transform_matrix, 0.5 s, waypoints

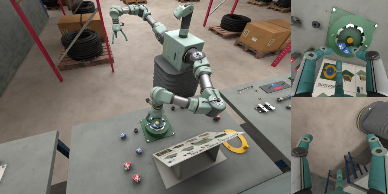R 385 -520 1153, 0 0 -100, 0 100 0, 142, tips 0 -82 147, 71 41 147, -71 41 147. L 448 388 994, 4 -1 -100, -77 -64 -2, 44, tips 0 34 147, 24 -15 147, -23 -15 147. Base. Camera 694 776 1702, -29 -62 -73, -91 42 0
right matrix: -1.000 0.002 -0.001 0.385 0.002 1.000 0.001 -0.520 0.001 0.001 -1.000 1.153; gripper: 0.142; thumb: 0.000 -0.082 0.147; index: 0.071 0.041 0.147; middle: -0.071 0.041 0.147
left matrix: 0.640 -0.767 0.039 0.448 -0.768 -0.641 -0.013 0.388 0.035 -0.022 -0.999 0.994; gripper: 0.044; thumb: 0.000 0.034 0.147; index: 0.024 -0.015 0.147; middle: -0.023 -0.015 0.147
base: 0.000 0.000 0.000

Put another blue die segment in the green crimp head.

right matrix: -1.000 0.002 0.000 0.385 0.002 1.000 0.001 -0.521 0.000 0.001 -1.000 1.153
left matrix: 0.646 -0.764 -0.005 0.447 -0.764 -0.646 -0.006 0.387 0.002 0.008 -1.000 1.018; gripper: 0.050; thumb: 0.000 0.033 0.147; index: 0.029 -0.017 0.147; middle: -0.029 -0.018 0.147
